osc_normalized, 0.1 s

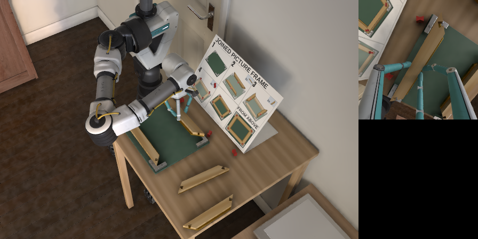R 341 -83 905, 7 3 -100, -6 -100 -3, 26, tips 0 -28 199, 9 12 196, -9 12 196. Base. Camera 1176 -745 2322, -46 37 -81, 61 79 1

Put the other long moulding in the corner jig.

[-0.002, -0.004, -0.026, 0.003, 0.005, -0.001, 0.87, 0.000, 0.000, 0.000, 0.000, 0.000, 0.000, 0.000, 0.000, 0.000, 0.000, 0.000, 0.000]
